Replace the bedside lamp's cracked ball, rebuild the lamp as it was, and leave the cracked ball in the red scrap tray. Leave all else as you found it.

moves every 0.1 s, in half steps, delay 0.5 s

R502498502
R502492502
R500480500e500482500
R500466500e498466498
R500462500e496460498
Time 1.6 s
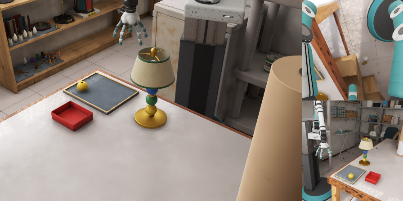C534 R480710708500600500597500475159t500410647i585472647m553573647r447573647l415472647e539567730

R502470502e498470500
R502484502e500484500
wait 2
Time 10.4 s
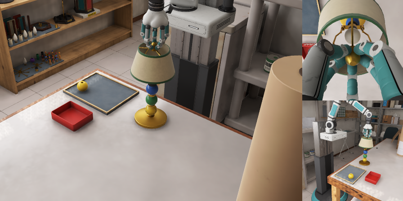C534 R510659581500600500498500400019t500484645i516495646m511514647r489514646l484495646e538549667

R499496506
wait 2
R500478502m473465460r527466461
R500456502
R500436504
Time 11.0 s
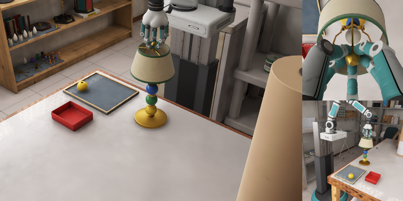C534 R509659582500600500498500400019t500484645i516495646m511514647r489514646l484495646e538549667

R500426504
R506428499498500500500
R517442492
R539456475498500500500
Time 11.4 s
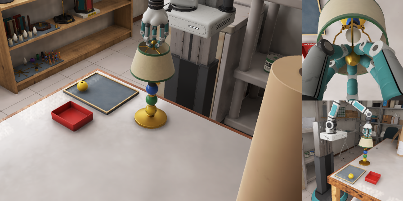C534 R509654582500600500498500400019t500484645i516495646m511514647r489514646l484495646e539548669

R560468459496500502500
R575490447494500503500
R582512444494500503500
R580534445494500503500
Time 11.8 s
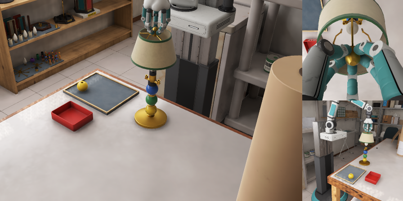C534 R511640581500600499498499400019t500484645i516495646m511514647r489514646l484495646e541546674

R573550449
R566564456494500501500
R558576461494500503500
R551584468494500503500r528466461l539513464
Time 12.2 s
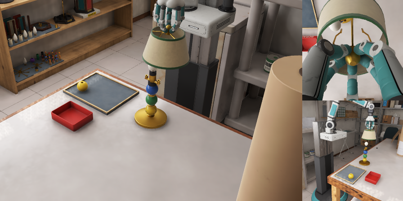C534 R527638569497600496498496400019t500484645i516495646m511514647r489514646l484495646e543548669

R545590473492500501500
R538594478492500501500
R530598482494500503500
R524600485494500503500
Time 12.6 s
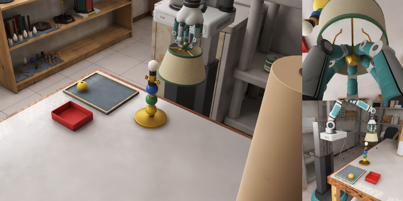C534 R542652558495600494498493400019t500484645i516495646m511514647r489514646l484495646e546552657

R521602490494500503500
R515604492494500503500
R511604495494500501500
R506598499494498501500i461514463m472466460l539512464
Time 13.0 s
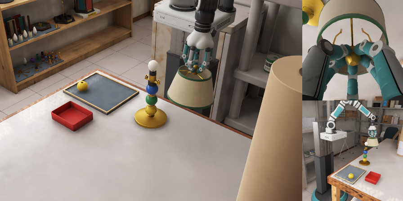C534 R551674552493599490498489401019t500484645i516495646m511514647r490514646l484495646e550558646

R504588502494500503500
R502568502
R500548502496500500500
R498532504
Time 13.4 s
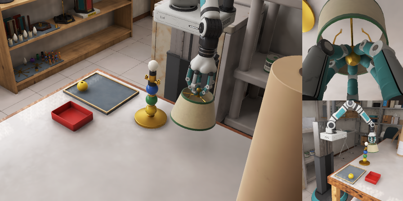C534 R555697549492599486498486401019t500484645i516495646m511514647r490514646l484495646e553568634

R498522504t500522485i468511475m477472472r523472472l532510475
R500510504t500508496i488504494m491489493r509489493l512504494
Rt500499500i499500500m500500501r500500501l501500500
Ri500500499m500500499r500501500l499500500
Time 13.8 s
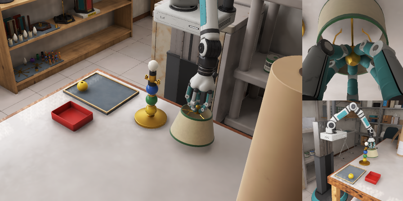C534 R556714548490598483498483401019t500484645i516495646m510514647r489515646l484495646e554576627

R498498502t500500499i500500499m500500499r500500499
Rt500500499i500500499m500500499r500500499l500500499
Rt500498499i502500499m501501499r499501499l498499499
Rt500493500i507498499m504506499r496505499l493498499
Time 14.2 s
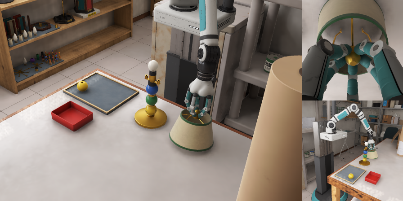C534 R556717548491598483498483402022t500482646i517495647m511515648r489516647l482495647e554578625

Rt500490501i509497500m505508499r495507499l491497500
Rt500494501i506498501m504505500r496505500l494498501
Rm501502501
hold
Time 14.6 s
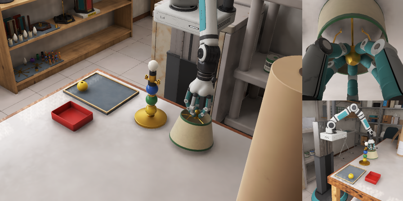C534 R555717548491598483498483402025t500480645i519494646m513517647r488517647l481494646e554578625

hold
hold
R501478508
R503458512t500498500i502499500m501502499r499502500l498499500
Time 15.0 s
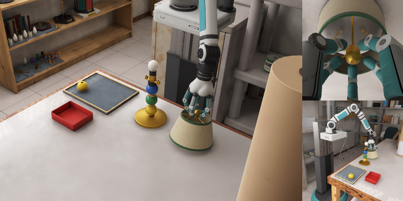C534 R555717548491598483498483402041t500472646i527492647m516523647r483523646l473492647e554578625

R503448512500506500500t500494500i505498500m503504499r497505500l495498500
R498450514502514498500t500491501i508497500m505507500r495507501l492497500
R488448515502524496500r496505500
R478444519502530496500
R474444523502532496500t500499500
R471446525502534496500
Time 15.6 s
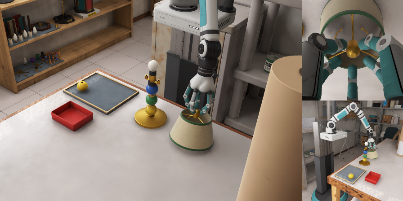C534 R556710550490598483496483402045t500470646i529491647m517524646r482525646l471491647e554573629

R469446526502534496500
R467448526504534496500
R463450526504534496500
R461452529502532496500
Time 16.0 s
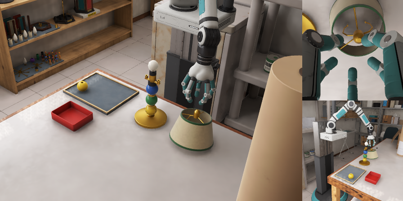C534 R552699553490599486475484404058t500463647i535489647m521530647r479529646l465489647e552566636

R461456529502532496500
R459456529502534496500
R457458531502534496500
R457460531504532496500
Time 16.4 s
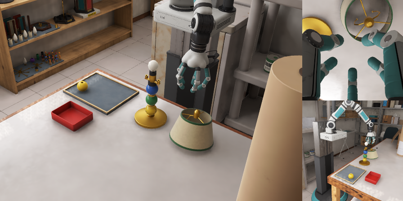C534 R545688559491599490451487414058t500463647i535489647m521530647r478529646l465489647e548560643

R455462531504532496500
R453464531502534496500
R451468534502534496500
R449472534502532496500
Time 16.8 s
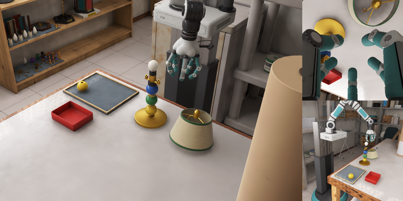C534 R536678565492599493430490429058t500463647i535489647m521530647r478529646l465489647e545555651

R450478536502532496500
R448484536502534496500
R448498536504534496500
R451508534502532496500
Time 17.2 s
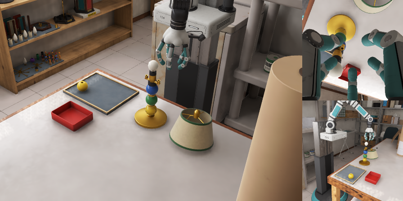C534 R526671571495600497414494449058t500463647i535489647m521530647r478529646l465489647e542552658

R466518524502524496500
R481520514502516498500
R493514507500510500500
hold
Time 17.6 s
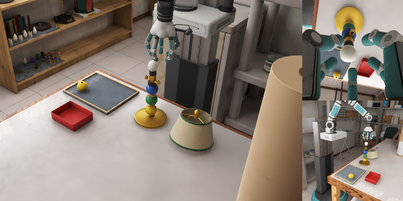C534 R514668578498600499404498473058t500463647i535489647m521530647r478529646l465489647e538550662

R500498504500500500500
hold
R500502502
R500520504
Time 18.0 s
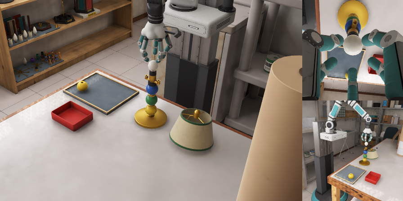C534 R509672581500600500401500487058t500463647i535489647m521530647r478529646l465489647e536551661

R500540504
R498558502
R498568502t500503500i498501500m499498500r501499500l502500500
R500560504t500506500i495502500m497495500r503497500l505501500
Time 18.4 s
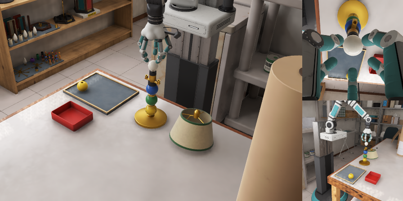C534 R509672581500600500401500487058t500463647i535489647m521530647r478529646l465489647e536551661

R500542504t500507500i494502500m496494500r504495500l506502500
R500522504t500508500i492502500m495493500r505493501l508503500
R500510504t500509500i490503500m494492500r505492501l509503500
Rt500510500i489503500m493491500r506491500l511504500
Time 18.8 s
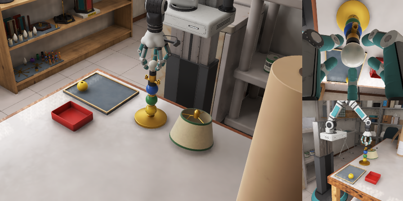C534 R509685581500600501401500487057t500464647i535489647m521530647r478529646l465489647e534555654

Rt500506500i489503500m496495500l511504500
Rt500506499i494502499m496495499r504495499l506502499
R498498504t500503499i497501498m498497498r502498499l502500499
R498498504500496500500t500510495i487505492m491487492r508489493l512504493
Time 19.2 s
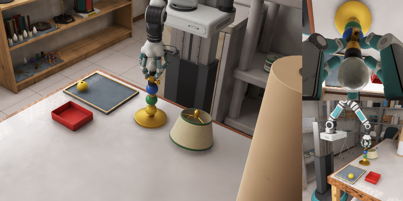C534 R510691582500600500401500487039t500474647i526491647m516522647r483523647l474491647e532557651

R498498504500478500500t500517490i476508485m485479485r514481486l523507486
R498498504500454500500t500522486i470510479m482474479r517476480l528509480
R498496504500428500500i471509480m483474480r518478482
R498496504500406500500i471507480m485474480l526511481
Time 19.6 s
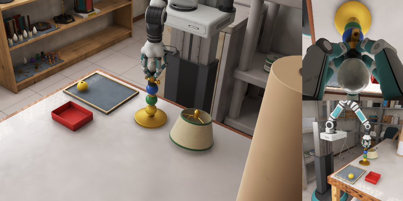C534 R510691581500600500401500487027t500479647i521493648m513518648r487517647l480494647e532557651

R498496504500396500500t500520488
R498496504500394500500
R498496504500394500500
R500496504500396500500
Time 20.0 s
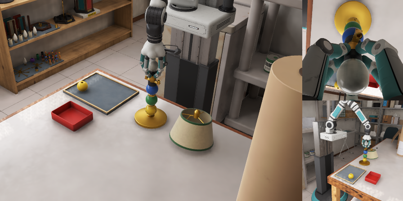C534 R510692581500600500411500455024t500481646i519495646m510517646r487515646l482493646e532557650

R500496504500396500500
R500496504500394500500m486473480r519479482
R500496504500394500500
R500496504500396500500
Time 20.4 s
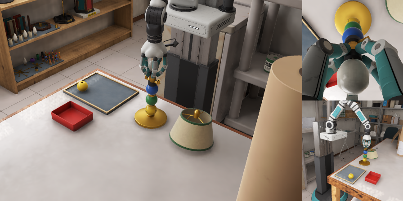C534 R509692581500600500470500405024t500481646i519495646m511517647r487515646l482494646e532557651

R500496504500396500500
R500496504500394500500
R500496504500394500500
R501496506500396500500
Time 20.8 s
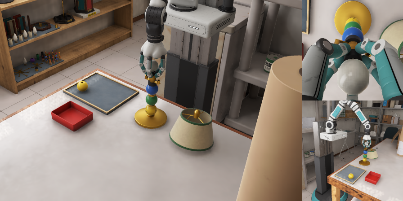C534 R509691581500600500547500412024t500481646i519494646m511517647r488516646l482494646e532557651

R501496506500396500500i471506480m486473480l526511481
R501496506500396500500
R501496506500394500500
R501496506500398500500
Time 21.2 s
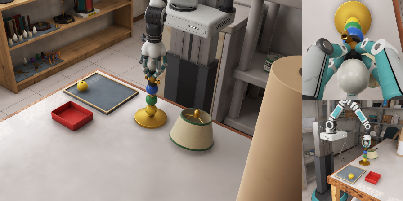C534 R509691581500600500596500473024t500481646i519494646m511517647r488516646l482494646e532557651

R501496506500418500500
R501496506500440500500t500516491i477506486m488479486r515484487l520508487
R499496506500468500500t500506497i492502496m496492496r505494496l507503496
R499496506500490500500t500499500i500501500m500501500r499500500l499500500
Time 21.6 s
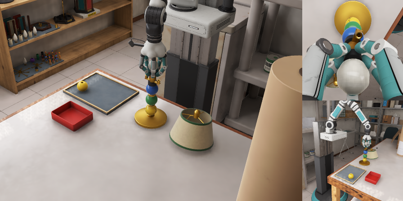C534 R509691581500600500587500550024t500481646i519493646m511517647r488516646l482494646e532557651

Ri501500500r500501500
Rm501500500r500501500
Rt500500499i500500499m501500499l500501499
Rt500498499i502499499m502502499r499502499l498500499
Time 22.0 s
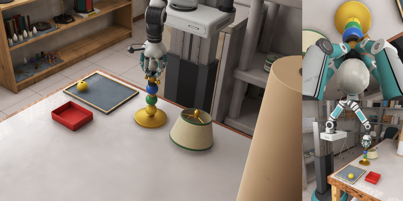C534 R510691581500600500555500583024t500480647i519493647m511517647r488516646l481494646e532557651

Rt500495499i505498499m503504499r497505499l495499499
Rt500495499i505499500m503504500r497505500l495499499
Rt500497501i503499501r499503501l497499501
R500498502500504500500t500499501
R500498502500522500500
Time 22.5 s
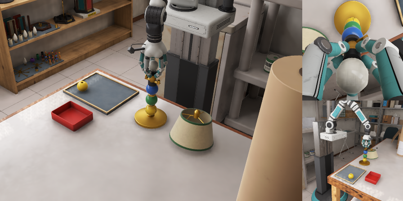C534 R509691582500600500555500584029t500477647i521493646m513518646r486517646l478493647e532557651

R500498502500546500500
R500498504500572500500
R498498504500592500500
R498498502500600500500
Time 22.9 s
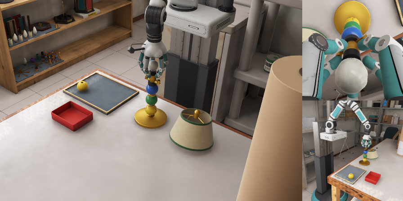C534 R509691582500600500556500583039t500472647i526491647m515522646r484522647l474492647e532557651

R500498502500602500500
R500498504500602502500
R500496504500602502500
R500498502498602500500
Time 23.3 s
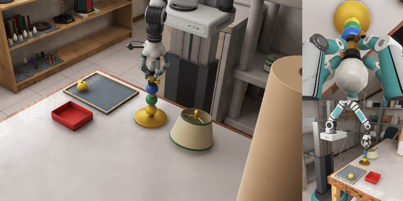C534 R510691582500600500589500545039t500473647i526491647m515522646r484522647l474492647e532557651

R498498502498602500500
R498498504500602500500
R500498504500602498500
R500498504500600498500
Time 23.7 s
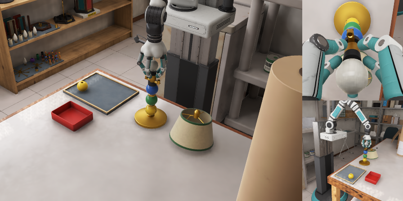C534 R510691582500600500595500469039t500473647i526491647m515522646r484522647l474492647e533557651

R498498504500600500500
R498498502500602500500
R500498502500602500500
R500498504500602500500
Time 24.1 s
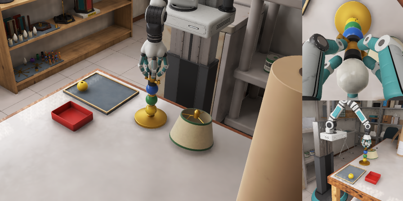C534 R510691581500600500546500411039t500473647i526491647m515522646r484522647l474492647e533557651

R500498504500602500500
R498498502500602500500
R498498502500602500500
R498498504500602500500
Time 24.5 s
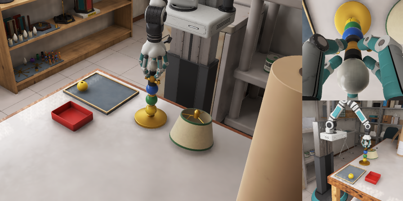C534 R509691581500600500471500404039t500473647i526491647m515522646r484522647l474492647e532557651

R500498504498602500500
R500498502498600500500
R500498502500600500500
R500498504500602500500
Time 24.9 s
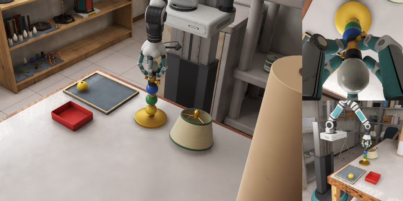C534 R509691581500600501412500452039t500473647i526491647m515522646r484522647l474492647e532557651

R498498504500602500500
R498498504500602500500
R500498504500602500500
R500498502500600500500t500501500i499501500r500499500l502500500
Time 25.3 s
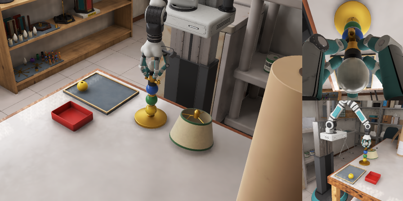C534 R510691581500600500404500527039t500473647i526491647m515522646r484522647l474492647e532557651

R500498502500586500500t500505500i495502500m498497501r502497500l505502500
R498498504500568500500t500508500i492503500m496494501r504494500l508503500
R498498504500540500500t500510500m495492500r506492500
R500498502498514500500t500501499i494502499m497495499r503496499l506502499
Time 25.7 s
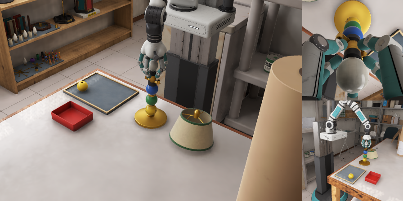C534 R509691582500600500451500587039t500473647i526491647m515522646r484522647l474492647e532557651

R500498504t500499499i499500499m498497499r501499499l501500499
R498498504500500500500t500509495i489503494m493491494r506491494l512502494
Rt500518492i478507487m487483488r512483488l522506487
Rt500524487i470510479m482476480r517476481l531509479
